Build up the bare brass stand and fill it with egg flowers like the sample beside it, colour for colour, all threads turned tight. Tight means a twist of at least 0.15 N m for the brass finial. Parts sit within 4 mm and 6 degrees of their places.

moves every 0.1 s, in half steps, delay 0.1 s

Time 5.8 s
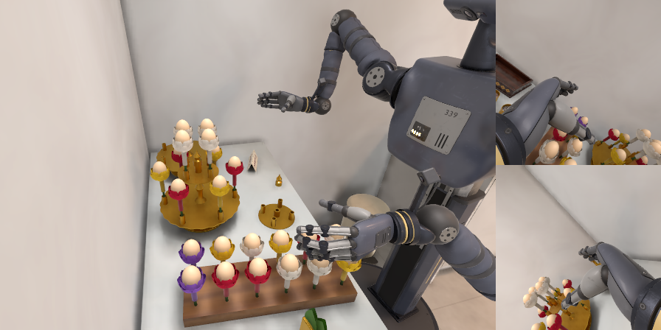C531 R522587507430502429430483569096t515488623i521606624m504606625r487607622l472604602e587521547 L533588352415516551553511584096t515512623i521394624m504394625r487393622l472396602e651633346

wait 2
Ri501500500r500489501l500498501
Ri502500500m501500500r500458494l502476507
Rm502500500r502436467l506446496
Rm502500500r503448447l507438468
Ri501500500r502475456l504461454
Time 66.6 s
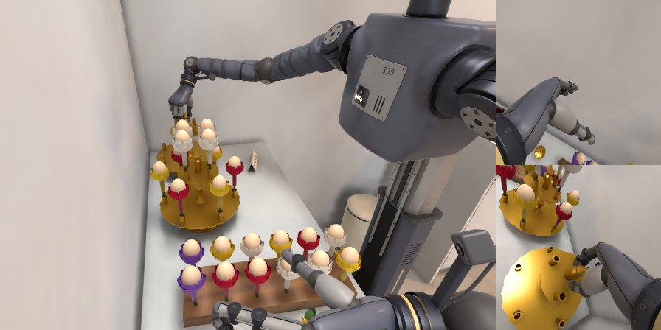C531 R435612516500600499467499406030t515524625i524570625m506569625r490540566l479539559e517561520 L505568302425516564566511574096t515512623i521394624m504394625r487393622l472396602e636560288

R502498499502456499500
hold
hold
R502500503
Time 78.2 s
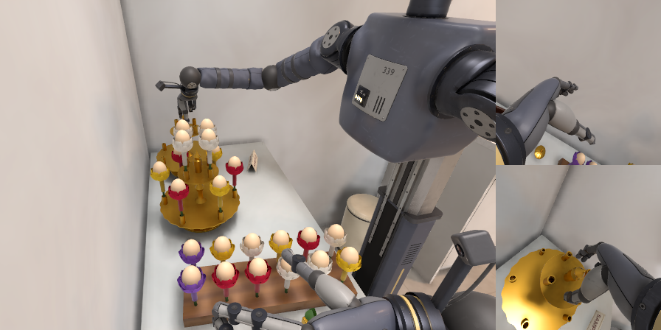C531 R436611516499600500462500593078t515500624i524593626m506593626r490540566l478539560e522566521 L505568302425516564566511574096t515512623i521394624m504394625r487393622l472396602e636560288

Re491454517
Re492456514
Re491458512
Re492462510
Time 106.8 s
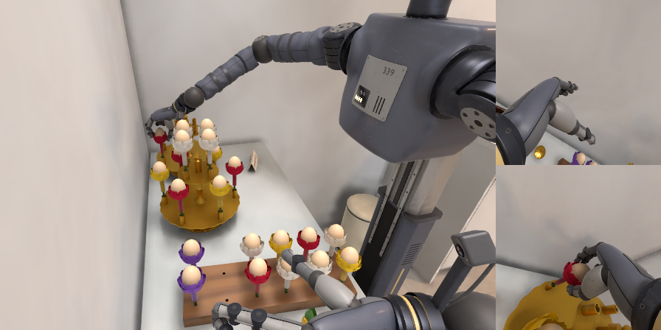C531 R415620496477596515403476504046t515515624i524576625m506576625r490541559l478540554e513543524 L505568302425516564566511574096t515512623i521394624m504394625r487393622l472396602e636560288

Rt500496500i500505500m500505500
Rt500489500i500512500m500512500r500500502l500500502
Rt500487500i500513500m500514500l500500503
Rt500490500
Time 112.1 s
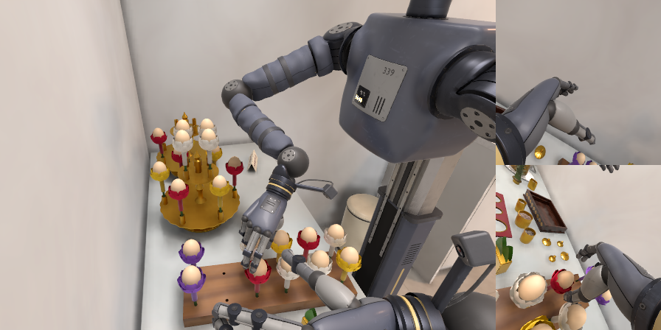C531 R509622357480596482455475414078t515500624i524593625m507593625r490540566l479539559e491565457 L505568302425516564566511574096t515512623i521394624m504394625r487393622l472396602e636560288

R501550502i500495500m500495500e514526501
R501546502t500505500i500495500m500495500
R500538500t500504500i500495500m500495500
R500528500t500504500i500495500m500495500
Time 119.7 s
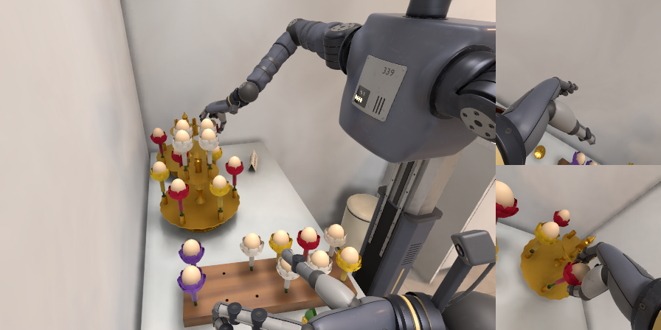C531 R464616508480596519405476521045t515515624i523575625m506575625r490542559l478540553e545530542 L505568302425516564566511574096t515512623i521394624m504394625r487393622l472396602e636560288

hold
hold
R500510500
R502520499
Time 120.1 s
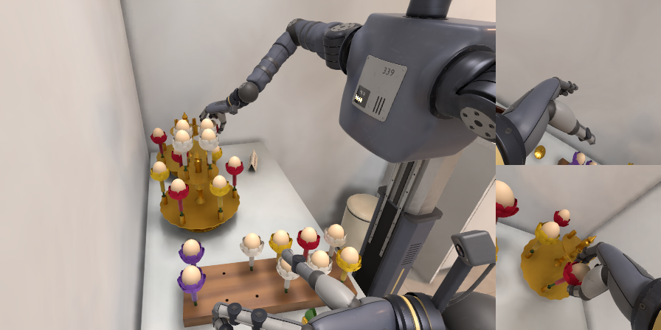C531 R464616508480596519405476522045t515515624i523575625m506575625r490542559l478540553e545530542 L505568302425516564566511574096t515512623i521394624m504394625r487393622l472396602e636560288

R502520496
R502516496
hold
hold
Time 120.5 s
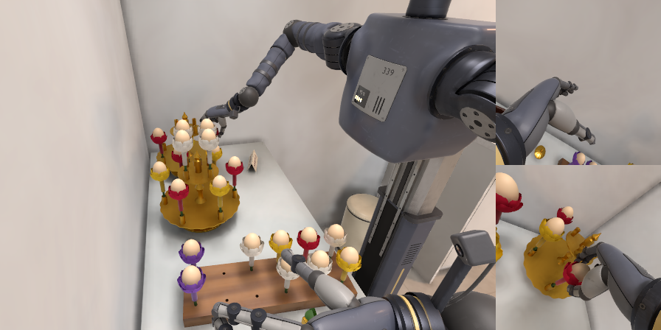C531 R464620507480596519405476521045t515515624i523575625m506575625r490542559l478540553e542531541 L505568302425516564566511574096t515512623i521394624m504394625r487393622l472396602e636560288

hold
R500500500t500503500i500499500m500499500
Rt499500500i500499500m500499500
Rt500498500i500502500m500502500
Rt500497500i500503500m500503500
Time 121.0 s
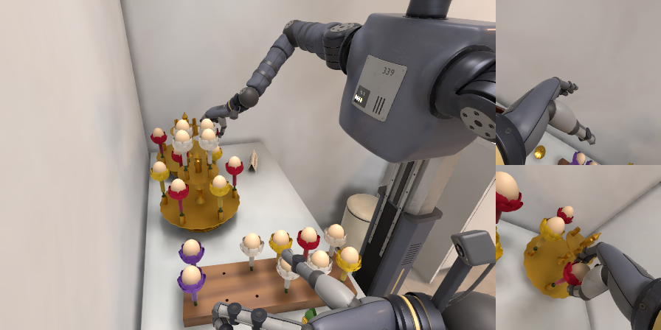C531 R464620507480596519405476522046t514515625i524576625m506575625r490542559l478540553e542531541 L505568302425516564566511574096t515512623i521394624m504394625r487393622l472396602e636560288

Rt500496500i500505500m500505500
Rt500493500i500509500m500509500r500500502l500500501
Rt501487500i500515500m500515500l500500502
Rt501490500
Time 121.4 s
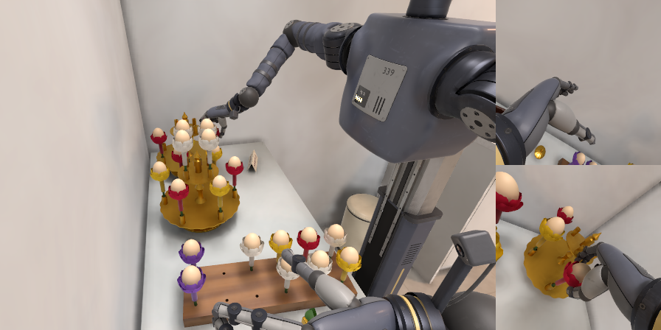C531 R464620507480596519405476521055t514511625i524581625m506581625r490542559l478540554e542531541 L505568302425516564566511574096t515512623i521394624m504394625r487393622l472396602e636560288

Rr500500502l500500502
Rr500500502
R500488500l500500502
R500468500r500500502
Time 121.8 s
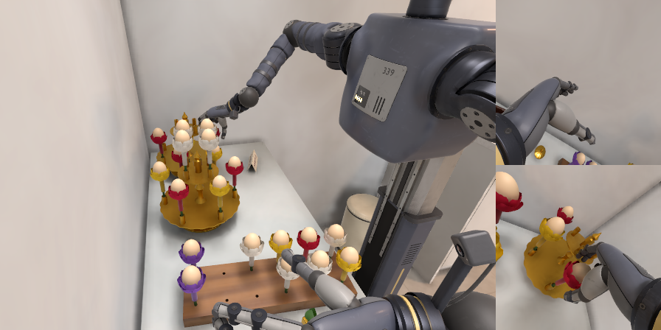C531 R464620507480596519405476521077t515501625i524593625m506593625r490541561l478540556e542531541 L505568302425516564566511574096t515512623i521394624m504394625r487393622l472396602e636560288

R501446497500494500500r500500502l501500502
R499434491502486499500r500500502
R498430478504476500500
R494432459505468501500r500499501l500499501e532496507
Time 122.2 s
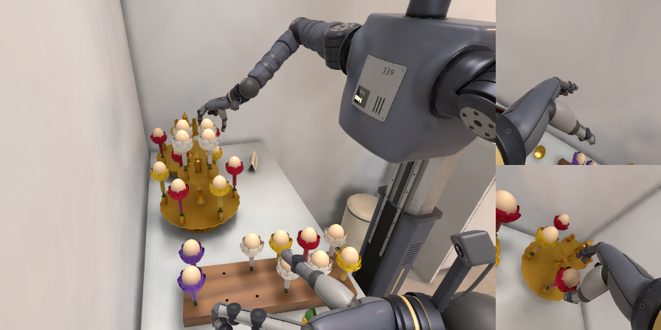C531 R464612507479596518405476519078t515500625i524593625m506593625r490541564l478540558e548528542 L505568302425516564566510574096t515512623i521394624m504394625r487393622l472396602e636560288

R490436441508464502500
R489440430510464501500r500499501
R491444422513464502500l501500501
R492444419515466502500
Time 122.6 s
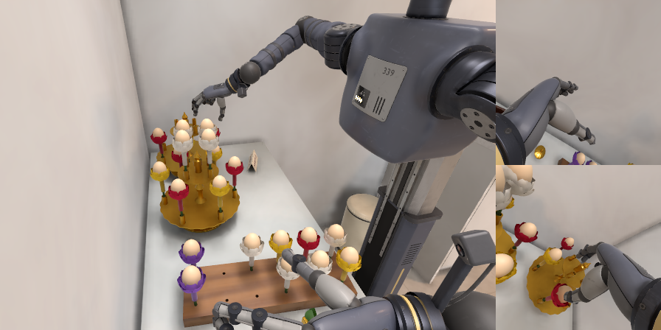C531 R462596495474595518404475491078t515500625i524593625m506593625r490541565l478539559e552528543 L505568302425516564566511574096t515512623i521394624m504394625r487393622l472396602e636560288

R493448421517466501500l501500500
R495450421516466500500
R499454424516466500500
R501458427518466499500
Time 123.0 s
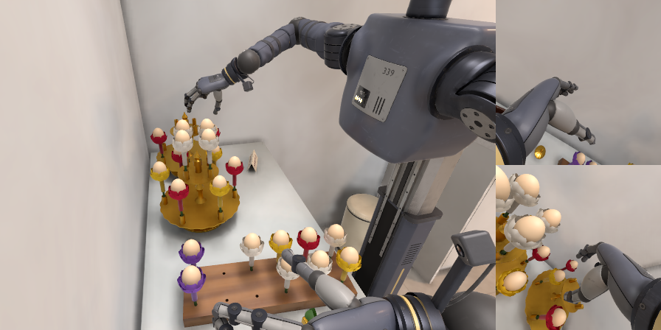C531 R461585480468592522409476467078t515500625i524593625m506593625r490540566l479539560e544529541 L505568302425516564566511574096t515512623i521394624m504394625r487393622l472396602e636560288

R506462427517466497500
R509468429514466496500
R513474432511466496500
R517480434509464495500
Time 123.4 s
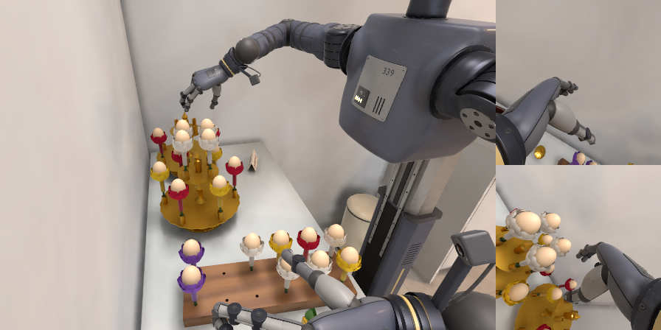C531 R461576464464590524420484442078t515500625i524593625m506593625r490540566l479539560e533530538 L505568302425516564566511574096t515512623i521394624m504394625r487393622l472396602e636560288

R522488438508464493500e466494485
R525494441505464492500e469494486
R528502442502462492500e474498487
R532508444499462491500e478502487
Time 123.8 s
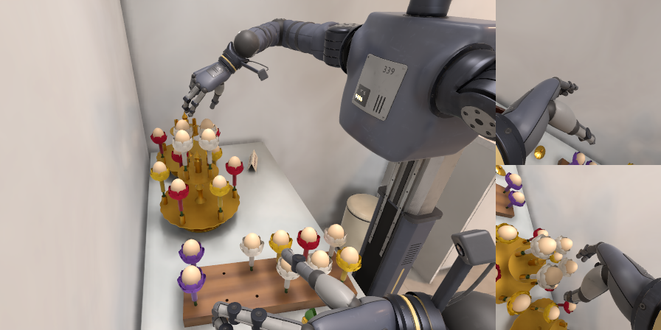C531 R466573448462590520440492420078t515500625i524593625m506593625r490540566l479539560e525529534 L505568302425516564566511574096t515512623i521394624m504394625r487393622l472396602e636560288

R536510446498464492500e481502488
R538516447496464493500e482502490
R541520448496462493500e481502488
R542522450493462492500
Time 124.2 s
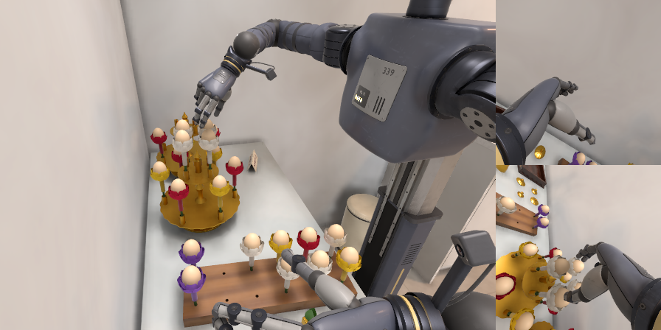C531 R473575436463593508465494407078t515500625i524593625m506593625r490540566l479539560e521530531 L505568302425516564566510574096t515512623i521394624m504394625r487393622l472396602e636560288

R546524452493464492500
R550528452491464493500
R552530451491464493500
R557532450492464495500
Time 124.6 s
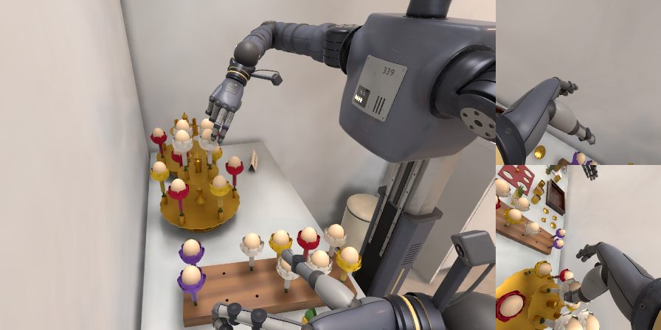C531 R483580424467594494491491401078t515500625i524593625m506593625r490540566l479539560e517531528 L505568302425516564566511574096t515512623i521394624m504394625r487393622l472396602e636560288

R561534450492464495500
R564538448490462494500
R571540447490462494500
R576542448491464496500e463526461
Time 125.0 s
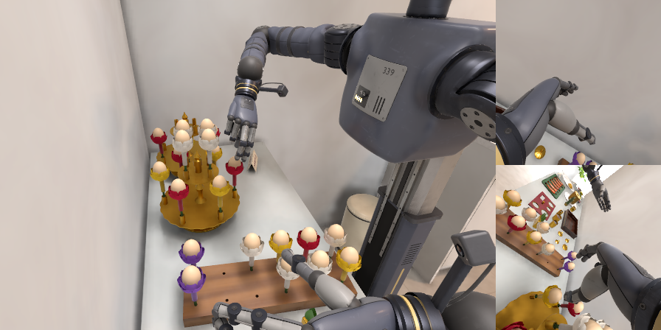C531 R495587414473595482515486402078t515500625i524593625m506593625r490540566l479539560e511536523 L505568302425516564566511574096t515512623i521394624m504394625r487393622l472396602e636560288

R581544448492466498500e461530453
R582544447492466498500e461540446
R585546447492466498500e463544441
R583550451492468498500
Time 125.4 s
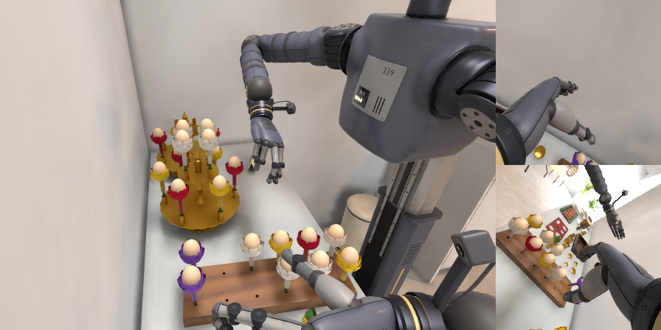C531 R514597400483593469543478412078t515500625i524593625m506593625r490540566l479539560e502543513 L505568302425516564566511574096t515512623i521394624m504394625r487393622l472396602e636560288

R581552452495470499500
R580556455495470499500
R572558460495470499500
R558558468496472500500
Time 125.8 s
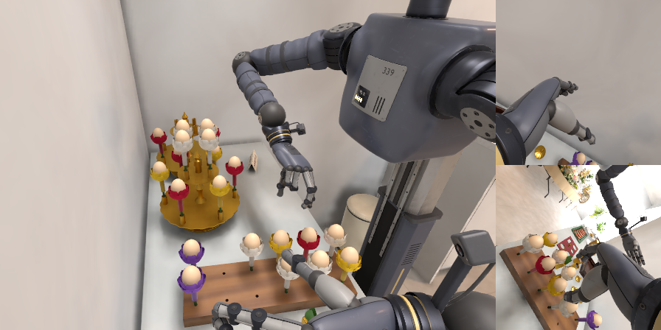C531 R532609389492592461562474426078t515500625i524593625m506593625r490540566l479539560e496554499 L505568302425516564566511574096t515512623i521394624m504394625r487393622l472396602e636560288

R539552479497478499500
R523544488497484499500
R510530497498490501500
hold
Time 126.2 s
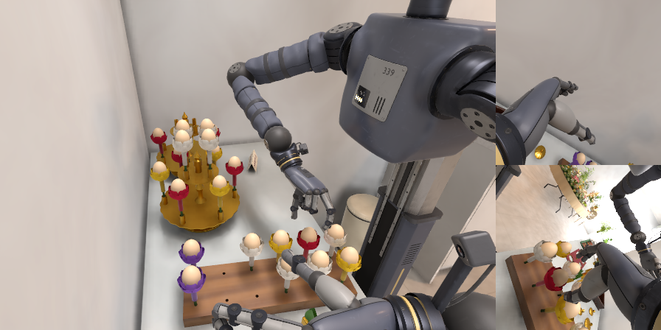C531 R541620384499591458573472438078t515500625i524593625m506593625r490540566l479539560e493559487 L505568302425516564566510574096t515512623i521394624m504394625r487393622l472396602e636560288

R501502502500498500500
hold
hold
hold
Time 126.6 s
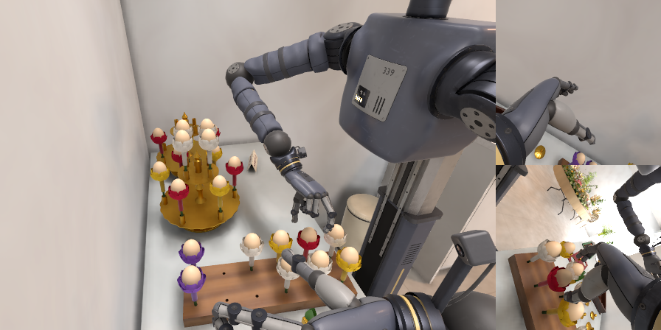C531 R542622384500591458575472440078t515500625i524593625m506593625r490540566l479539560e492559485 L505568302425516564566511574096t515512623i521394624m504394625r487393622l472396602e636560288

R500520500502502499500t500504500i500495500m501495500
R500542500
R500550500t500504500i500495500m500495500
R500548500t500504500i500495500m500495500
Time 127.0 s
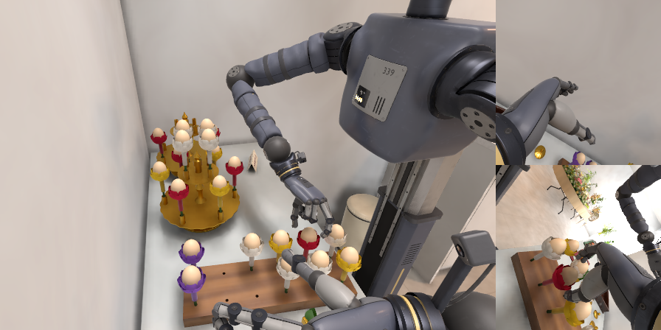C531 R542626384500591459574472439072t515503625i524590625m507590625r490540566l479539559e493561485 L505568302425516564566511574096t515512623i521394624m504394625r487393622l472396602e636560288

R500538500t500504500i500495500m500495500
R500526500t500504500i500495500m500495500
R500516500t500504500i500495500m500495500
Rt500504500i500495500m500495500
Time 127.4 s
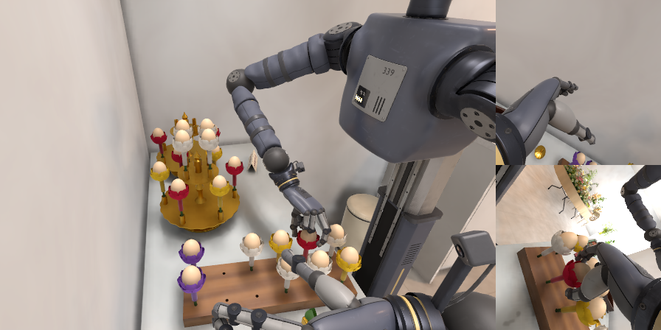C531 R542635384500591459574472439061t515508625i524583625m506583625r490540566l479539559e493563482 L505568302425516564566511574096t515512623i521394624m504394625r487393622l472396602e636560288

R498502501t500504500i500495500m499500500
Rt500504500i500495500m500501500
Rt500504500i500495500
Rt500504500i500501500
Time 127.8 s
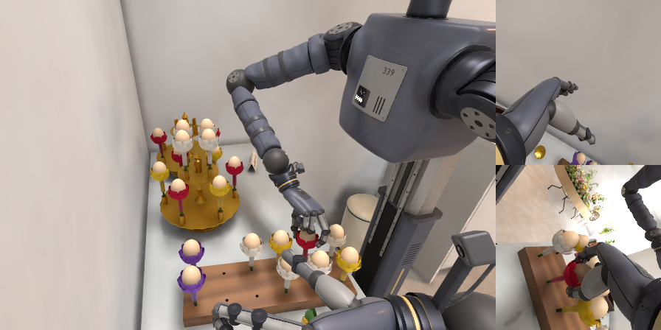C531 R542635384500591459574472439054t515512625i524579625m506582625r490540566l479539559e493563481 L505568302425516564566511574096t515512623i521394624m504394625r487393622l472396602e636560288

Rt500503500i500499500m500498500
Rt500505500i500497500m500497500r500500497l500500498
Rt500504500i500495500
Rt500505500m500496500r500500497l501500497
Rt500505499i499495499r500500497
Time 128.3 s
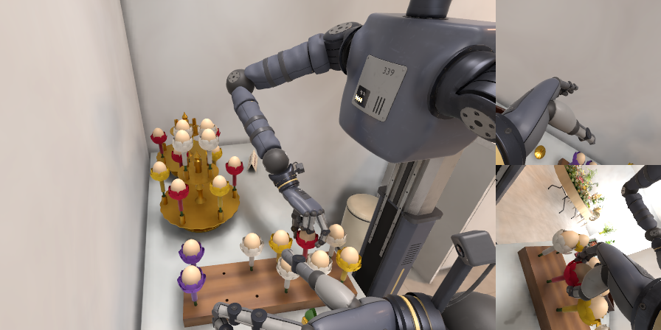C531 R542635384500591459574472439051t515514625i524578626m506581625r490540563l479539557e493563482 L505568302425516564566511574096t515512623i521394624m504394625r487393622l472396602e636560288

Rt501506499l501501498
Rr500501497l500500498
Rl500501498e514520515
Re533542532
R501500502e544554539
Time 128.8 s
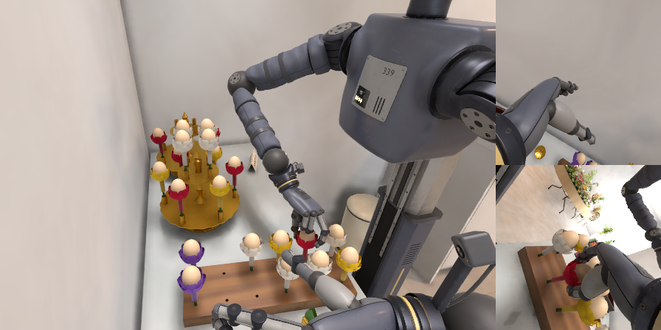C531 R542636384500591459574472439049t516514624i523577625m506580626r490541560l479540554e494565483 L505568302425516564566510574096t515512623i521394624m504394625r487393622l472396602e636560288

Re549556536
Re553556531
Re556554527
Re557552522
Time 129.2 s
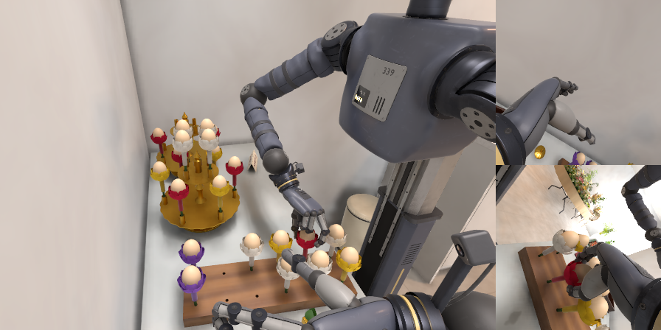C531 R542636384500591459574472439049t516515624i523577625m506579626r490541559l479540554e504576490 L505568302425516564566511574096t515512623i521394624m504394625r487393622l472396602e636560288

Re560550518
Re564550513
Rt499506500i500496500m500497499r500501499l500500499e565550508
Re568548501
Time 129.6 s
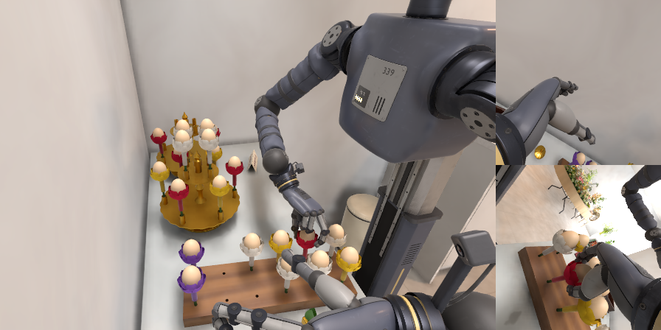C531 R542636384500591459574472439048t516515624i523577625m506579625r490541559l479540554e517587494 L505568302425516564566511574096t515512623i521394624m504394625r487393622l472396602e636560288

Re571544498
Re572542492
Re575542486
Re579540481
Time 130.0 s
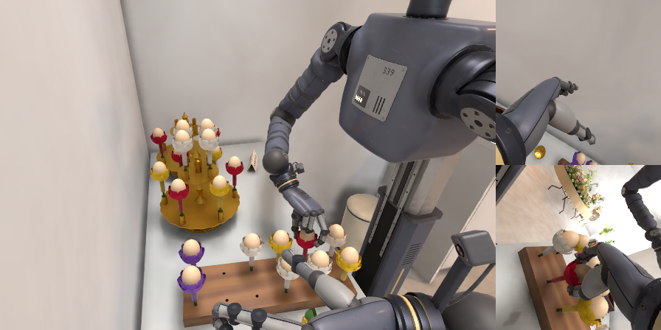C531 R542636384500591459574472439047t514515624i524576625m506579625r490542559l478540553e532597494 L505568302425516564566511574096t515512623i521394624m504394625r487393622l472396602e636560288

Re580536474
Re581534468
Re583530460
Re582526454
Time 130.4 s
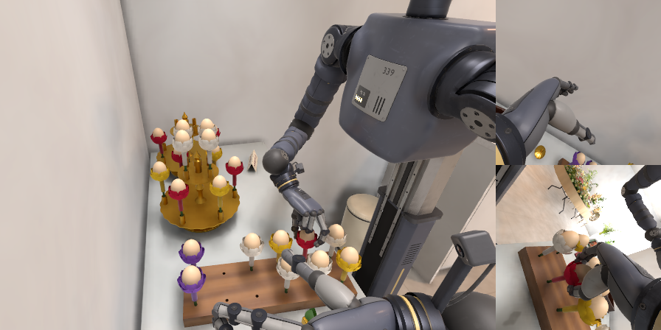C531 R542636384500591458574472439047t514515625i524576625m506579625r490542559l478540553e549605489 L505568302425516564566511574096t515512623i521394624m504394625r487393622l472396602e636560288

Rt502505500e581520448
R500490500e565514452
R500470500e529506471
R498454501502502499500
